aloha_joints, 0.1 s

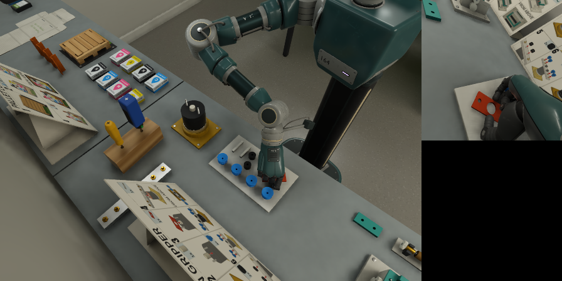R joints 81 24 -108 120 -141 53 -119, 394 114 4, -1 1 -100, 60 80 0, 17, tips 17 24 106, 17 68 108, 6 44 66, -10 41 58, -21 41 53. Torso joints 638. Base. Camera 731 334 765, -28 -50 -82, -83 56 -6
[1.412, 0.419, -1.878, 2.089, -2.460, 0.924, -2.077, 0.18, 0.017, 0.024, 0.106, 0.017, 0.068, 0.108, 0.006, 0.044, 0.066, -0.010, 0.041, 0.058, -0.021, 0.041, 0.053, 0.638, 0.000, 0.000, 0.000]

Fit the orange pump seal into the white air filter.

[1.427, 0.423, -1.871, 2.101, -2.443, 0.932, -2.077, 0.03, 0.017, 0.026, 0.105, 0.018, 0.063, 0.106, 0.006, 0.044, 0.064, -0.010, 0.041, 0.058, -0.021, 0.042, 0.052, 0.638, 0.000, 0.000, 0.000]
